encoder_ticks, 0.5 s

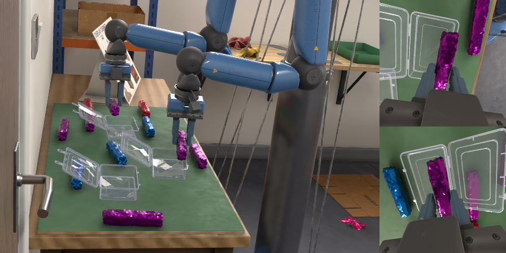R joints 5 -1 100 6 -98 -84, 430 -223 106, 2 11 -99, 98 -17 0, 28. L joints -13 -13 112 6 -99 -95, 338 132 106, -3 -10 -99, -95 32 0, 28. Torso joints 815. Base. Camera 937 1492 639, -39 -86 -32, -92 38 10
2105,2031,3190,2118,929,1091,28,1899,1896,3322,2116,921,970,28,815,0,0,2048

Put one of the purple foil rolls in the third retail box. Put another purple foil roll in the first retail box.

2075,2035,3148,2117,971,1117,25,1858,1896,3282,2116,966,1012,25,815,0,0,2048
